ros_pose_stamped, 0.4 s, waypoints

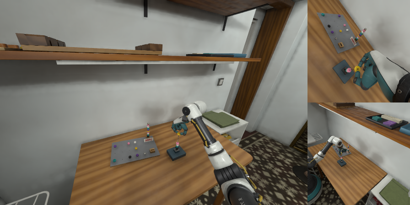R 505 -462 172, -15 -5 -99, 94 30 -16, 6, tips 18 31 107, 18 61 108, 7 43 68, -10 41 60, -21 40 55. Base. Camera 105 -49 628, 80 -44 -40, -47 -88 3
pose: {position: {x: 0.5053, y: -0.4624, z: 0.1718}, orientation: {x: -0.586, y: -0.806, z: 0.065, w: 0.046}}
gripper: {position: 0.0064}
thumb: {thumb_x: 0.0177, thumb_y: 0.0310, thumb_z: 0.1068}
index: {index_x: 0.0185, index_y: 0.0613, index_z: 0.1079}
middle: {middle_x: 0.0068, middle_y: 0.0435, middle_z: 0.0679}
ring: {ring_x: -0.0098, ring_y: 0.0415, ring_z: 0.0604}
little: {little_x: -0.0213, little_y: 0.0404, little_z: 0.0548}
base: {forward: 0.0000, left: 0.0000, turn_left: 0.000}

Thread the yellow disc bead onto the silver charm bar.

pose: {position: {x: 0.5054, y: -0.4628, z: 0.1662}, orientation: {x: -0.586, y: -0.806, z: 0.065, w: 0.045}}
gripper: {position: 0.0029}
thumb: {thumb_x: 0.0175, thumb_y: 0.0320, thumb_z: 0.1055}
index: {index_x: 0.0186, index_y: 0.0576, index_z: 0.1060}
middle: {middle_x: 0.0068, middle_y: 0.0434, middle_z: 0.0680}
ring: {ring_x: -0.0099, ring_y: 0.0414, ring_z: 0.0604}
little: {little_x: -0.0209, little_y: 0.0405, little_z: 0.0549}
base: {forward: 0.0001, left: 0.0000, turn_left: -0.001}
